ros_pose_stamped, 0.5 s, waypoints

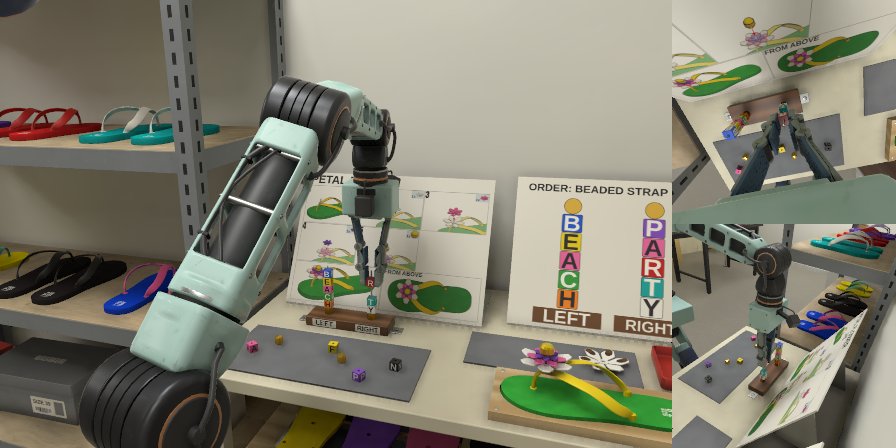R 627 53 109, 0 0 -100, 16 -99 0, 15. Base. Camera -305 -390 502, 84 47 -27, 48 -88 -3
pose: {position: {x: 0.6272, y: 0.0525, z: 0.1089}, orientation: {x: -0.997, y: -0.080, z: -0.002, w: 0.000}}
gripper: {position: 0.0151}
base: {forward: 0.0000, left: 0.0000, turn_left: 0.000}

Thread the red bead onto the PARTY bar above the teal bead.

pose: {position: {x: 0.6271, y: 0.0524, z: 0.0855}, orientation: {x: -0.997, y: -0.080, z: -0.001, w: 0.000}}
gripper: {position: 0.0273}
